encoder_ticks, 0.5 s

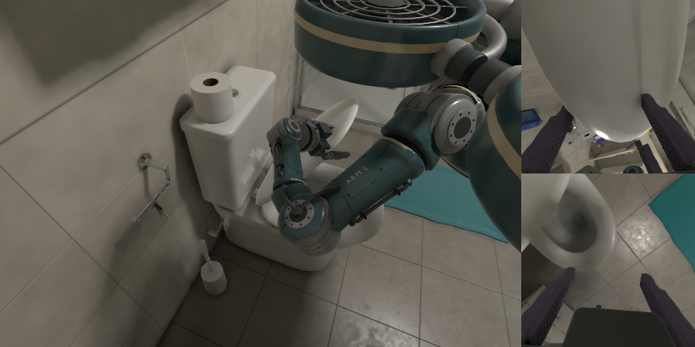R joints 88 21 -65 103 94 -115 82, 306 -66 886, 0 0 -100, 0 -100 0, 80. L joints -26 59 15 123 111 -62 -89, 257 162 782, 22 -83 -52, 94 4 33, 80. Torso joints 397. Camera -199 565 1277, 63 -25 -74, -38 -93 -1
3049,2282,1313,3214,3114,745,2985,80,1753,2723,2213,3444,3310,1342,1030,80,397

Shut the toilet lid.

3050,2283,1313,3215,3115,745,2986,80,1680,2658,1980,3533,2905,1444,984,80,397
